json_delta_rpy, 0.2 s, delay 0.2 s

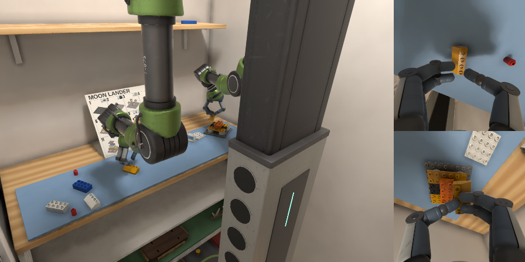R 514 -383 109, 4 -1 -100, 81 59 3, 0, tips 0 -8 130, 12 8 131, -12 8 131. L 438 147 55, -1 0 -100, 46 -89 0, 14, tips 0 16 130, 12 -15 130, -12 -15 131. Base. Camera -394 500 626, 69 -58 -44, -64 -77 3

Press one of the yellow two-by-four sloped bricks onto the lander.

{"right": {"position": {"x": -2.9, "y": 1.1, "z": -13.0}, "rotation": {"roll": 0.3, "pitch": 1.0, "yaw": -0.2}, "thumb": {"thumb_x": 0.0, "thumb_y": -2.0, "thumb_z": 0.0}, "index": {"index_x": 0.0, "index_y": 1.0, "index_z": 0.0}, "middle": {"middle_x": 0.0, "middle_y": 1.0, "middle_z": 0.0}}}
